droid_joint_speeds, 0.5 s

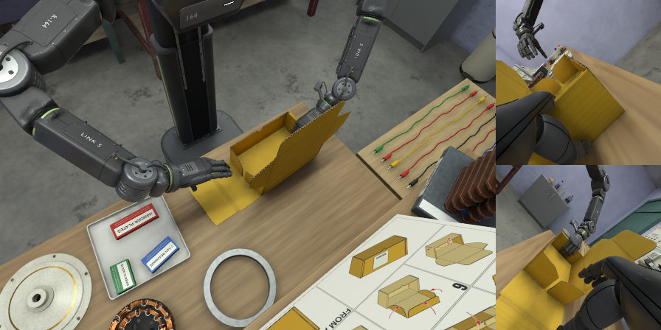R joints 75 68 -98 94 -34 48 80, 473 -236 125, 15 32 -94, 2 95 33, 81, tips 17 -7 105, 18 90 104, 3 90 106, -11 91 102, -25 91 84. L joints 86 40 -133 91 -9 25 69, 451 111 15, 2 -20 -98, -1 98 -20, 5, tips 14 -29 103, 17 -47 104, 4 -48 104, -11 -47 102, -23 -53 91. Torso joints 753. Base. Camera 762 -368 778, -36 32 -88, 57 82 6

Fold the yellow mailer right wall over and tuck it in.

[-0.21, -0.14, 0.02, -0.38, 0.09, 0.22, -0.40, 0.17, -0.005, 0.021, 0.003, -0.001, -0.021, 0.003, 0.000, -0.022, -0.001, 0.000, -0.022, 0.000, 0.001, -0.019, 0.011, -0.17, 0.09, 0.19, -0.08, 0.06, 0.15, -0.17, 1.00, 0.000, 0.000, 0.000, 0.000, 0.000, 0.000, 0.000, 0.000, 0.000, 0.000, 0.000, 0.000, 0.000, 0.000, 0.000, 0.000, 0.000, 0.000, 0.000]
